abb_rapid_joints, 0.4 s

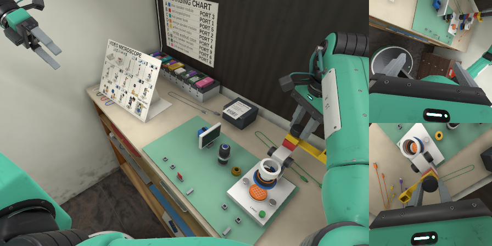R joints 117 63 -102 75 -79 104 -121, 608 -529 272, 0 4 -100, 72 69 2, 33. L joints 104 57 -57 122 -55 80 -110, 405 145 406, 13 -64 -76, -17 -77 62, 110. Torso joints 586. Camera 132 -470 651, 62 40 -68, 52 -85 -3
T_ROB_R: MoveAbsJ [117.1,62.5,-102.0,75.4,-78.8,104.5,-120.6], vmax, fine, tool0;
T_ROB_R: g_MoveTo 33.1;
T_ROB_L: MoveAbsJ [104.2,57.4,-57.1,122.5,-54.6,80.4,-109.9], vmax, fine, tool0;
T_ROB_L: g_MoveTo 110.0;
Set_torso [586.2];

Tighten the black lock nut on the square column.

T_ROB_R: MoveAbsJ [118.9,63.8,-103.9,77.4,-78.4,102.0,-70.9], vmax, fine, tool0;
T_ROB_R: g_MoveTo 28.1;
